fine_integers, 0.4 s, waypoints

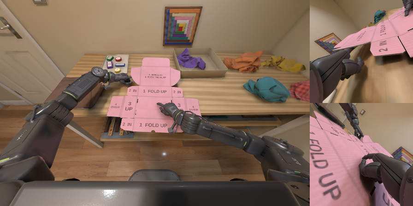R 455 -53 788, 36 22 -91, 78 46 42, 0, tips 28 67 78, 24 99 99, 4 34 54, -8 32 49, -19 31 46. L 662 175 811, 17 -33 -93, -43 82 -37, 2, tips 27 -66 79, 23 -126 74, 5 -34 54, -8 -32 50, -19 -32 46. Base. Head 0 52. Camera 127 0 1293, 62 0 -79, 0 -100 0
45459,-5330,78793,14280,24959,5548,0,2767,6686,7758,2390,9942,9865,421,3416,5405,-839,3154,4942,-1862,3113,4601,66192,17520,81072,-7160,29115,-5583,177,2725,-6567,7910,2335,-12609,7378,456,-3398,5405,-821,-3198,4961,-1863,-3166,4572,0,0,0,2,9065

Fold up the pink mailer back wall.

45515,-5283,78268,14301,25076,5289,0,2674,6397,8091,2499,8786,10274,429,3330,5452,-841,3158,4936,-1848,3115,4592,66017,16290,81496,-6404,29299,-5919,57,2700,-6599,7898,2195,-11776,8497,458,-3399,5396,-807,-3119,5019,-1854,-3168,4563,-1,6,1,6,9065
